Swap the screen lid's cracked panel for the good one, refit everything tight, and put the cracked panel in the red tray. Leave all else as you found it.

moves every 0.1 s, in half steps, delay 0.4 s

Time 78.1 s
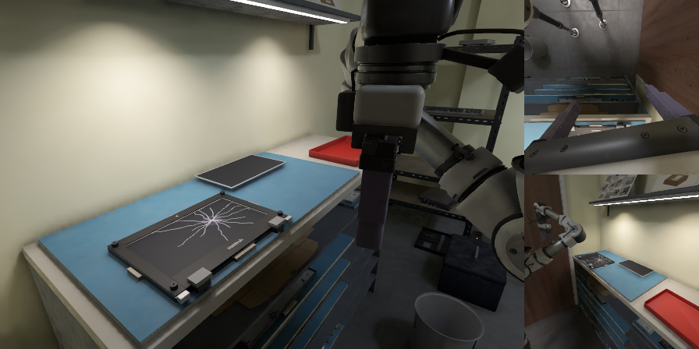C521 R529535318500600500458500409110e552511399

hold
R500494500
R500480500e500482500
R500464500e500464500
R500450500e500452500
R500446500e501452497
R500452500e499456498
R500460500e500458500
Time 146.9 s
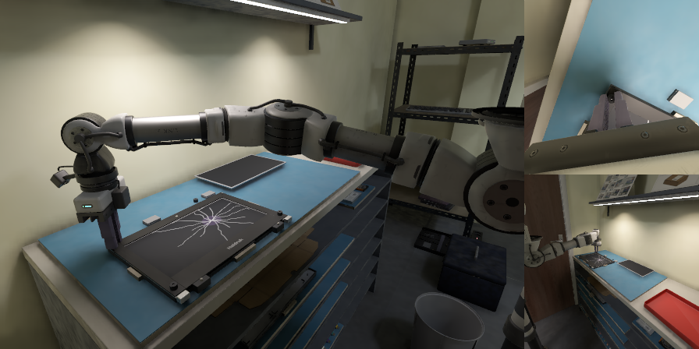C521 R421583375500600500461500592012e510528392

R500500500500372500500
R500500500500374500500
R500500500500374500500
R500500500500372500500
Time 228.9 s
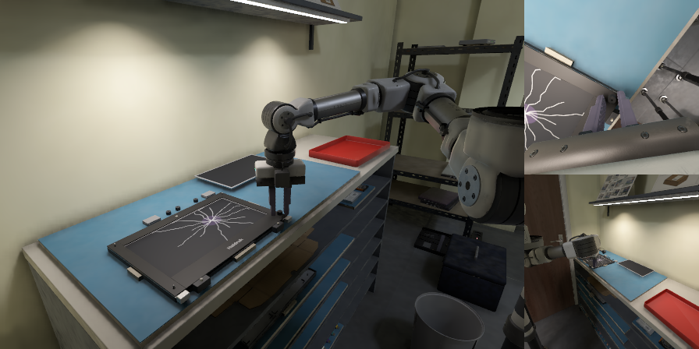C521 R507584408500600500599500488021e594514434

R500500500
hold
hold
R500500500500498500486
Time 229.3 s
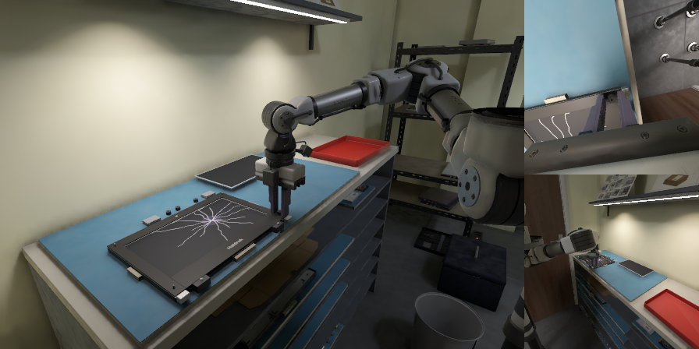C521 R507584408500600500577500436021e594510432

R500500500500496500500
R500500500500494500500
R500500500500486500500
R500500500500446500500
R500500500500404500500
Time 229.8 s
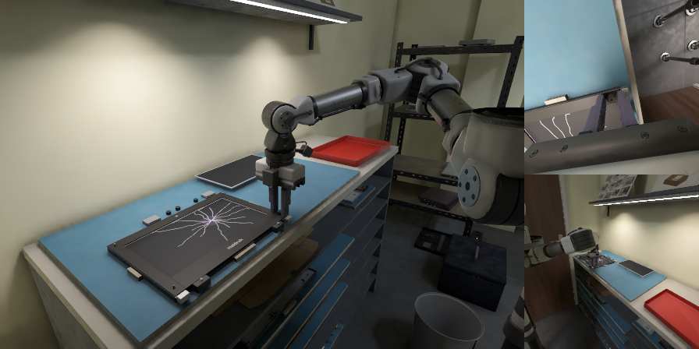C521 R507584408500600500578500438021e594510432

R500500500500378500500
R498500501500374500496e500542513
R498500501500372500500
R498500501500372500500
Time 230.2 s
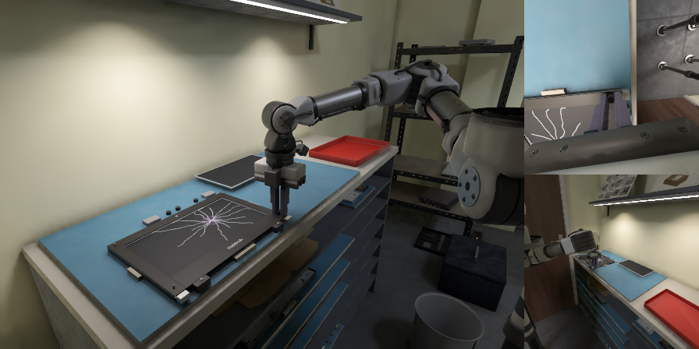C521 R507584408500600500598500478011e594513433

R498500501501372502500
R498500501499372503500
R498500501498372501500
R498500501500374500500
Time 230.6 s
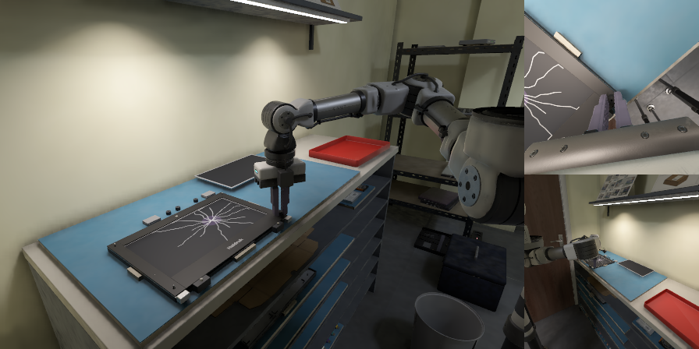C521 R507584408500600500585500553011e594520436

R498500501501374502500
R497500499501372502500e498532505
R497500499500372500500
R497500499500372500500
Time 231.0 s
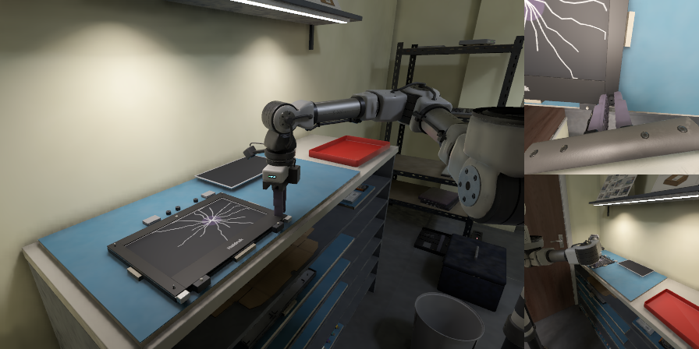C521 R507584408500600500512500599011e594526437

R497500499500372500500
R497500499498372501500
R497500499498372501500
R497500499500372500500
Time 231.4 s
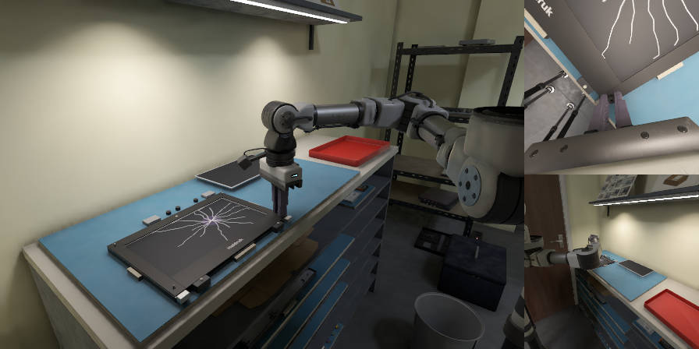C521 R507584408500600501430500572011e593531438

R497500499501372502500
R497500499500374500500e499524503
R497500499500374500500
R497500499500372500500
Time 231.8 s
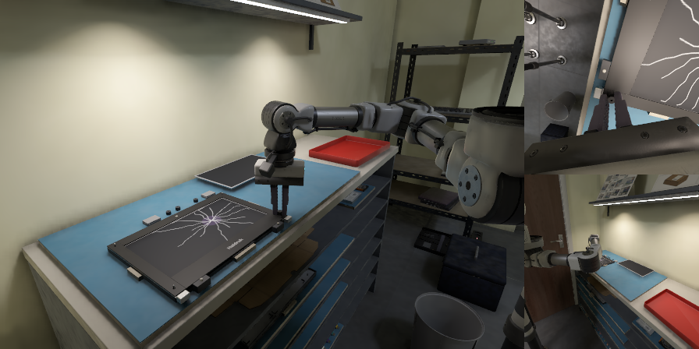C521 R507584408500600500400500491011e593535438

R497500499500372500500
R497500499500380500500
R497500499500422500500
R497500499498466501500
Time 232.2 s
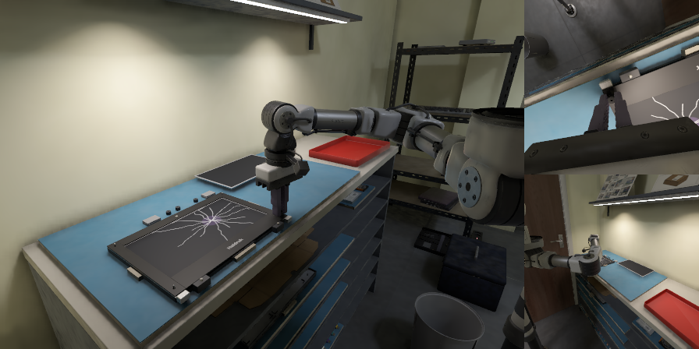C521 R507584408500600501444500417011e592539438

hold
hold
hold
R498500501501504502510
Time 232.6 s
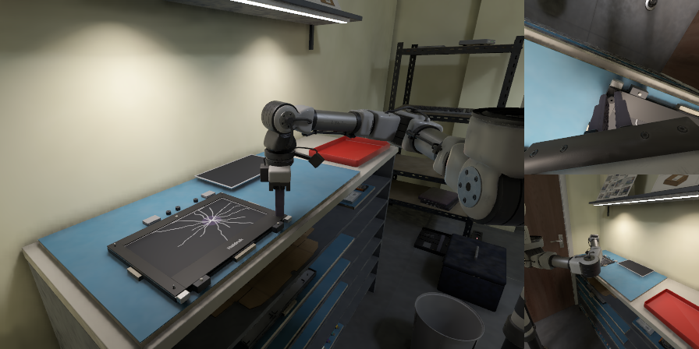C521 R507584408500600500498500400011e592540438

R498500501501506502500
R497500499500508500500
R497500499500516500500
R497500499500554500500
R500500500500596500500
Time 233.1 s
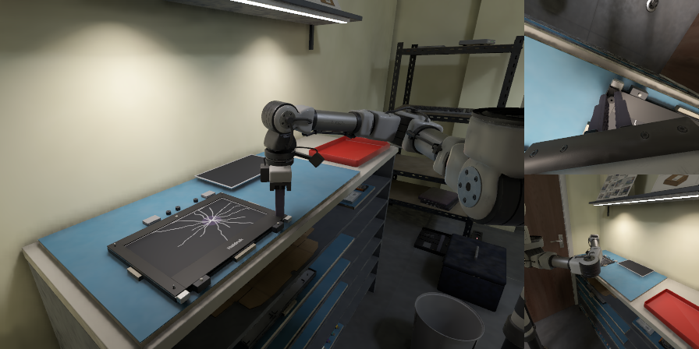C521 R507584408500600500497500400011e592540438

R503500501500622500500e504492500
R503500501500628500500
R500500500500628500500
R500500500500628500500
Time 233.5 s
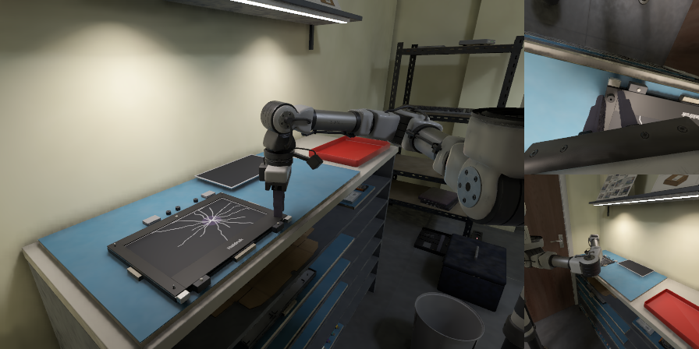C521 R507584408500600500453500412021e592539438

R500500500500628500500
R500500500500628500500
R500500500501626502500
R500500500501626502500
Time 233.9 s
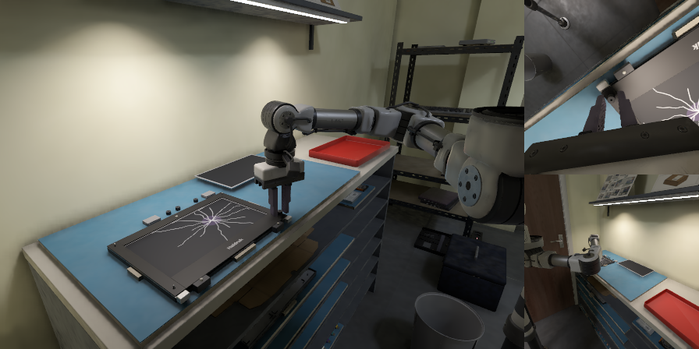C521 R507584408500600500402500481021e592536438

R500500500498628501500
R500500500498628501500e504486498
R501500502500628500500
R500500500500628500500
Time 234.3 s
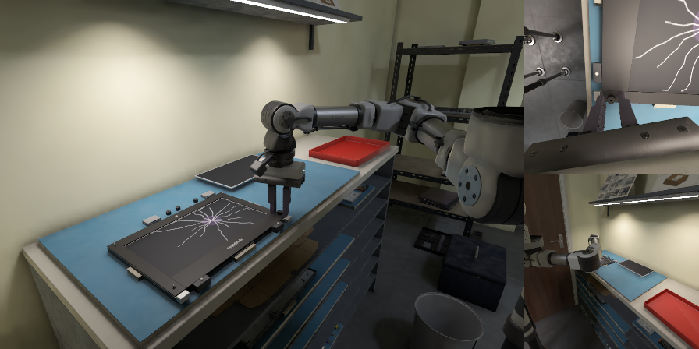C521 R507584408500600501417499555021e593532438

R500500500500628500500
R500500500500628500500
R502500499500626500500
R500500500500626500500
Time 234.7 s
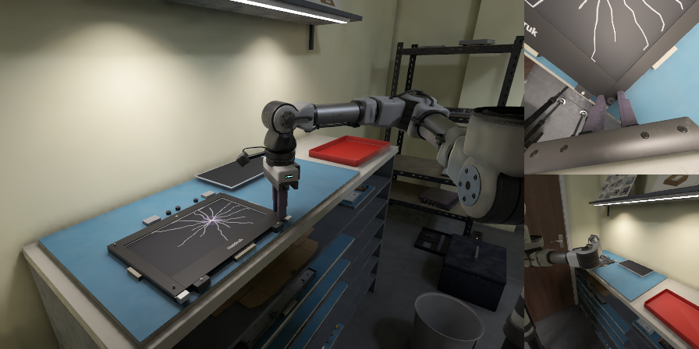C521 R507584408499600500502500600021e594528437

R500500500500628500500
R500500500500628500500e501474493
R500500500500628500500
R500500500500628500500
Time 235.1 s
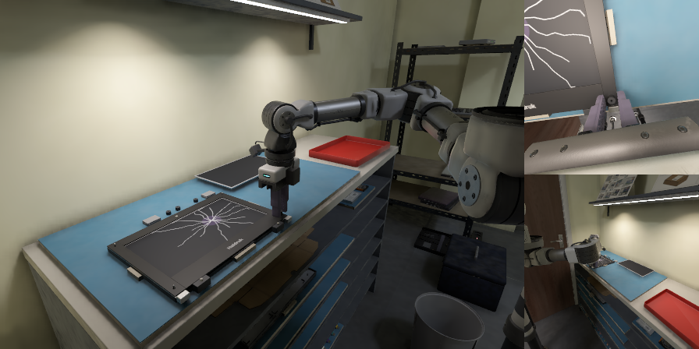C521 R507584408500600500571500570021e594522436

R500498500500628500500
R502500499500618500500
R500500500500578500500
hold
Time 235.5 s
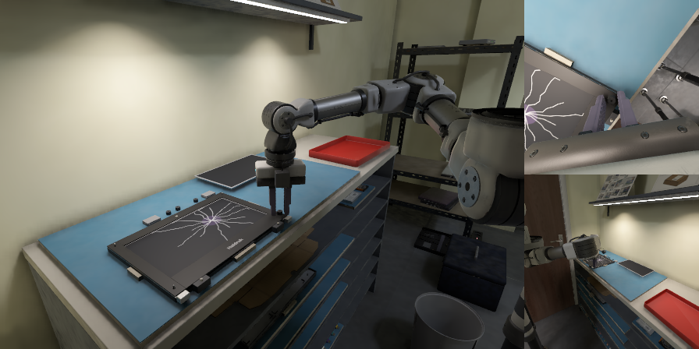C521 R507584408500600500597500477021e594515434

R500500500498506501500
hold
hold
R500500500500496500486
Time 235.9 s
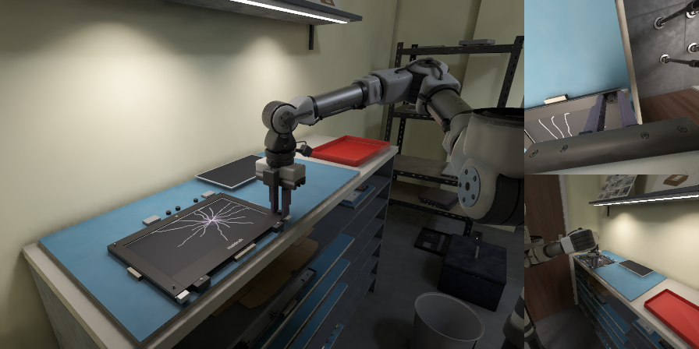C521 R507584408500600501577500436021e594510432

hold
R498500501500494500500
R500500500500486500500
R500500500502446499500e500522509
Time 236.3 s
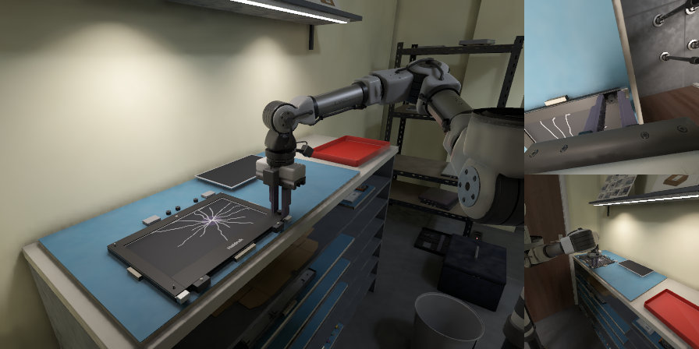C521 R507584408499600500577500437021e594510433

R500500500502404499500
R500500500500378500496
R500500500500374500500
R500500500500372500500
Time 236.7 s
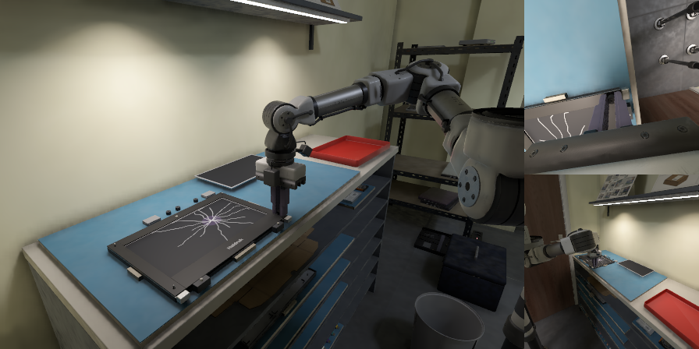C521 R507584408500600500591500458011e594512433

R500500500500372500500
R500500500500372500500
R500500500500374500500e499534507
R500500500500372500500
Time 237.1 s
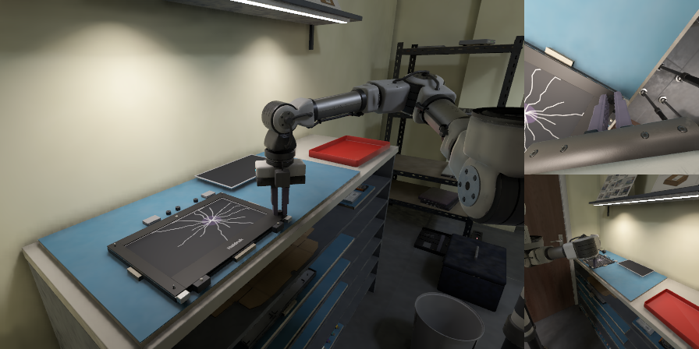C521 R507584408500600500590500544011e594519435

R500500500500372500500
R500500500500372500500
R500500500500374500500
R500500500500372500500
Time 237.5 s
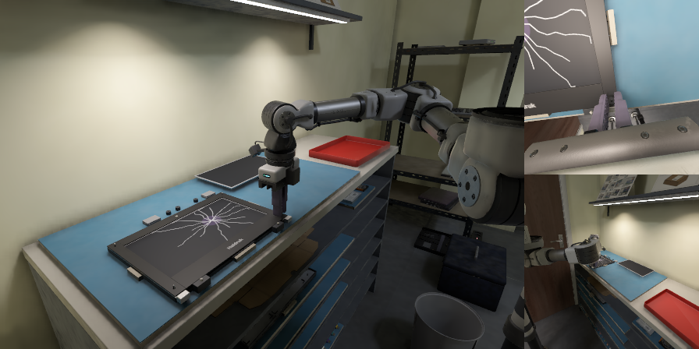C521 R507584408500600500534500594011e594525437

R500500500500372500500
R501500502500372500500
R501500502500374500500e499526503
R499500503500374500500
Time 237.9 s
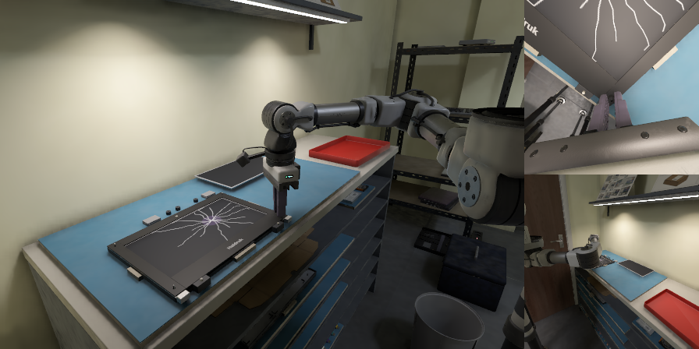C521 R507584408500600500439499579011e593530437

R498500501500372500500
R500500500500372500500
R500500500501372502500
R498500501500372500500
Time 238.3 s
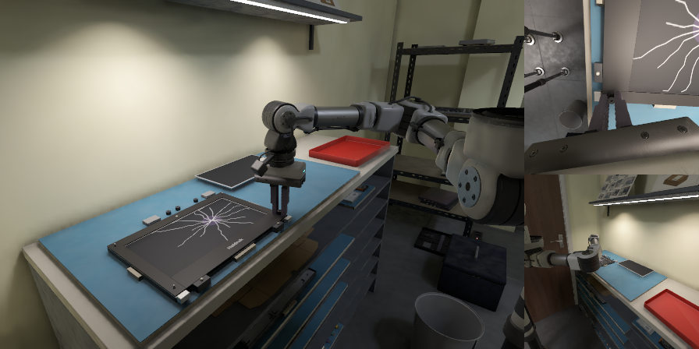C521 R507584408500600500401500514011e593535438

R498500501502372499500
R498500501502372499500
R498500501501380502500
R498498501500422500500
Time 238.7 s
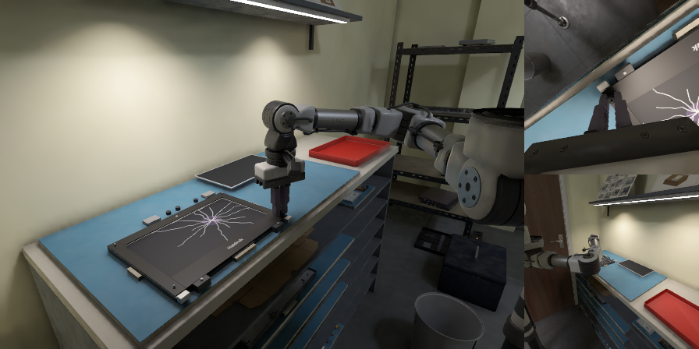C521 R507584408500600500427499431011e593538438

R498496501500468500500
R498492501
R498492501e504482500
hold
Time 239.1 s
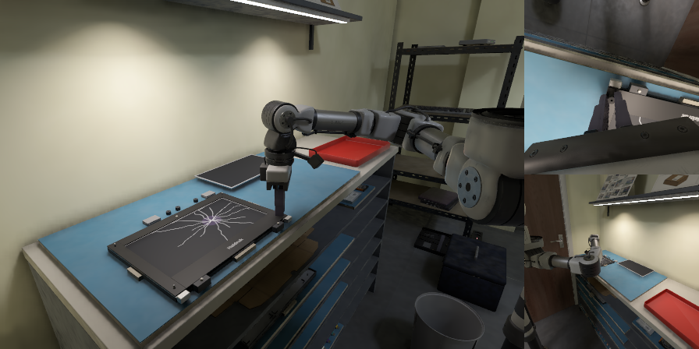C521 R507583408500600500497500400011e592540438

hold
hold
R484488504500518500500
R463476510500538500500
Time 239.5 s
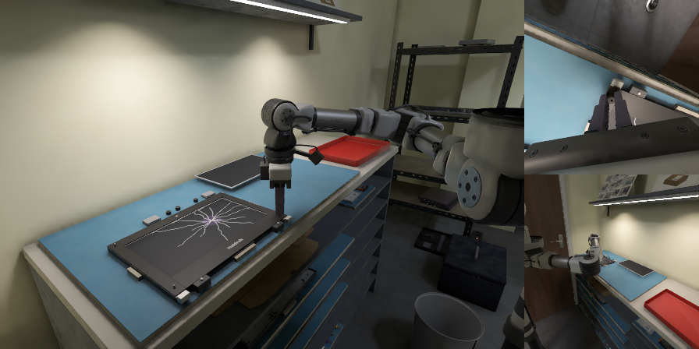C521 R507582408500600500498500400011e592538438

R426480522500572500500
R396492533500602500500
R380500537500620500500
R376500539501624502500
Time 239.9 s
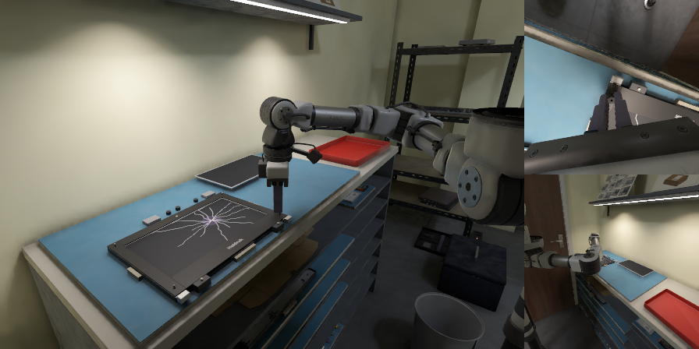C521 R504580409500600500486500401011e589536438

R377500541501624502500
R375500542503624501500
R376502539503624501500
R378504538503622501500
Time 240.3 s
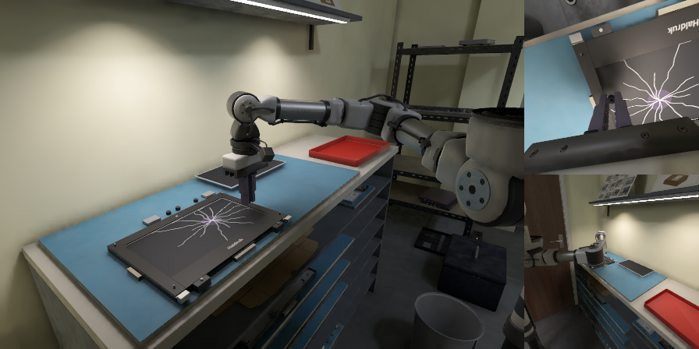C521 R479579417500600499415500447011e570531436

R392512535501610502500
R409522529501590502500
R445536519503556501500
R475542508503526501500
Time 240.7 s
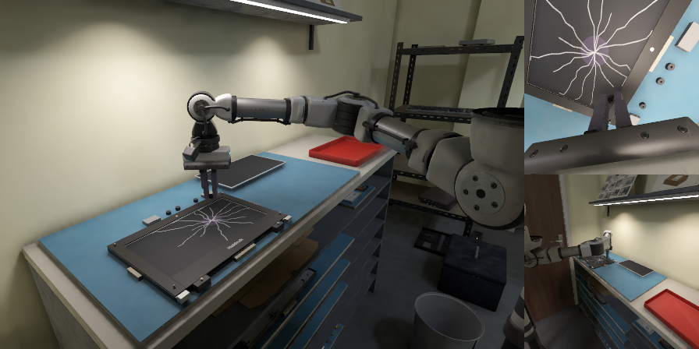C521 R457579424500600499402500520011e547529427

R496536505
R501522502
hold
hold
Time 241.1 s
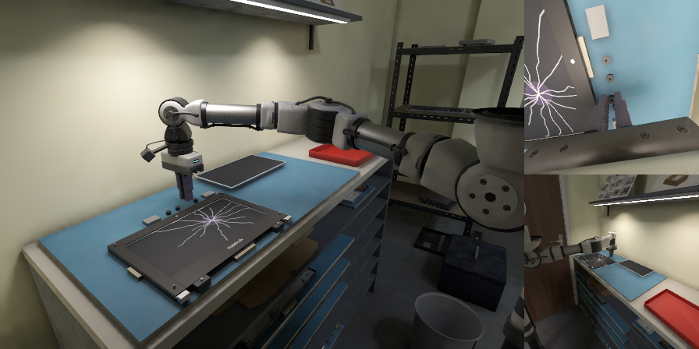C521 R444585428500600500420500560011e535532420

hold
R499502498500500500513
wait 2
R500502500
hold
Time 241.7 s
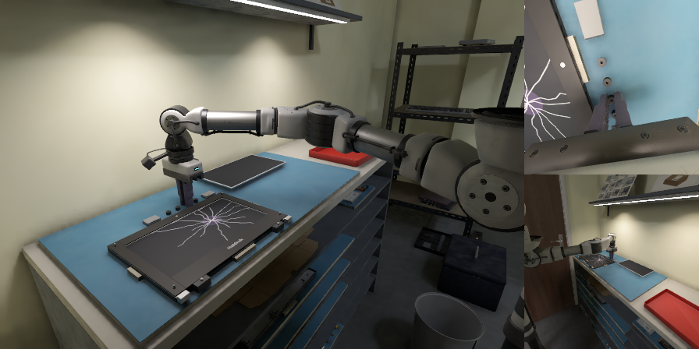C521 R444587428499600500420499560011e535533421

hold
R500488500
R500470500
R511456486
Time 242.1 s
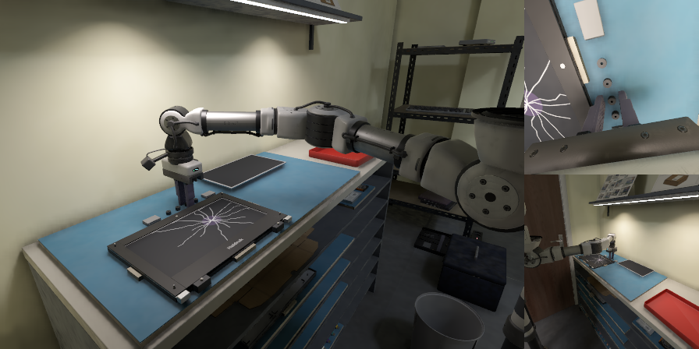C521 R444588428499600500420499560024e535533421

R531456459
R552468435
R566484414e559494535
R574494404
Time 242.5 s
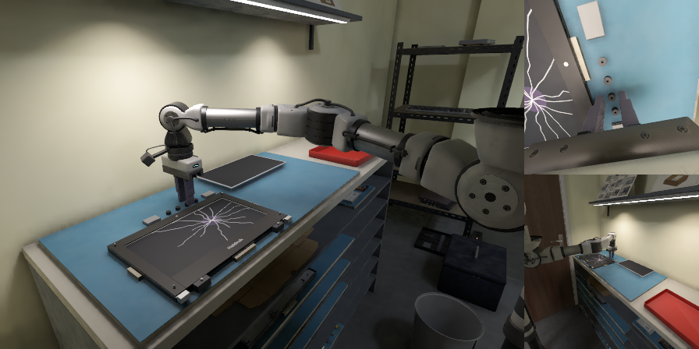C521 R446582426499600500420499560024e536531421

R579500399
R580500398
R580502398
R576502403
